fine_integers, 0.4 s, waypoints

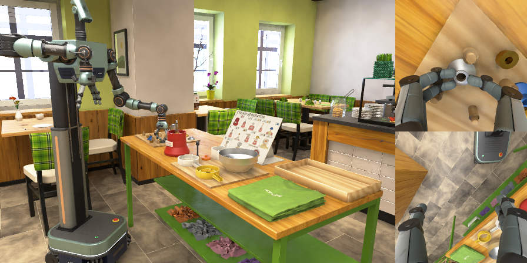R 392 -431 387, 0 0 -100, 0 100 0, 126, tips 0 -75 146, 12 74 147, -12 74 147. L 436 342 26, 0 0 -100, -99 13 0, 17, tips 0 18 129, 12 -16 130, -12 -15 130. Base. Camera 1304 -1661 562, -28 94 -21, 96 29 0
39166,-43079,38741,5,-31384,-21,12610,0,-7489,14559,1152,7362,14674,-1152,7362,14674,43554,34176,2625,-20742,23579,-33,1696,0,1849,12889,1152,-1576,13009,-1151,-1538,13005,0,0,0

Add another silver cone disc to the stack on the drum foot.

39187,-43062,38751,5,-31395,-8,12610,0,-7487,14559,1151,7360,14675,-1152,7360,14675,43895,33797,5998,-20740,23579,-37,196,0,1440,12714,1151,-1161,12922,-1151,-1316,12880,2,0,2
